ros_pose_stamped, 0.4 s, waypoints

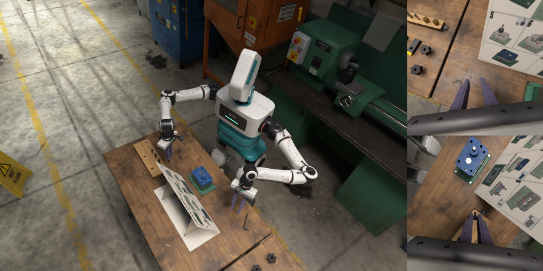R 534 -133 1060, 1 0 -100, 97 25 1, 12. L 488 341 999, 33 8 -94, 22 -98 0, 32. Base. Camera 1111 630 2310, -50 -44 -75, -69 72 4
right_pose: {position: {x: 0.5336, y: -0.1331, z: 1.0597}, orientation: {x: 0.610, y: 0.792, z: 0.002, w: 0.003}}
right_gripper: {position: 0.0122}
left_pose: {position: {x: 0.4875, y: 0.3410, z: 0.9992}, orientation: {x: -0.979, y: -0.109, z: -0.171, w: 0.021}}
left_gripper: {position: 0.0319}
base: {forward: 0.0000, left: 0.0000, turn_left: 0.000}

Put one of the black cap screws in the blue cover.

right_pose: {position: {x: 0.4902, y: -0.0453, z: 1.0891}, orientation: {x: 0.250, y: 0.968, z: 0.001, w: 0.002}}
right_gripper: {position: 0.0002}
left_pose: {position: {x: 0.4877, y: 0.3407, z: 0.9994}, orientation: {x: -0.979, y: -0.109, z: -0.171, w: 0.021}}
base: {forward: -0.0002, left: 0.0000, turn_left: 0.000}
